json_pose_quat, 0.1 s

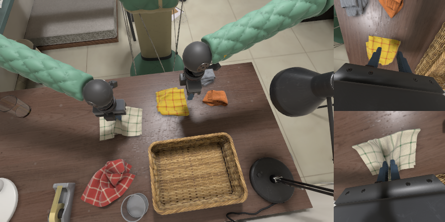R 720 -180 74, 0 0 -100, 1 100 0, 9. L 659 130 132, 0 0 -100, 100 0 0, 43. Base. Camera 997 16 740, -40 2 -92, 9 100 -1
{"right": {"position": [0.720, -0.180, 0.074], "rotation": [0.000, -0.003, -1.000, 0.000], "gripper": 0.009}, "left": {"position": [0.659, 0.130, 0.132], "rotation": [0.001, 0.707, 0.707, -0.002], "gripper": 0.043}, "base": [0.000, 0.000, 0.000]}

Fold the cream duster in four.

{"right": {"position": [0.721, -0.174, 0.104], "rotation": [0.002, -0.002, -1.000, 0.001], "gripper": 0.004}}
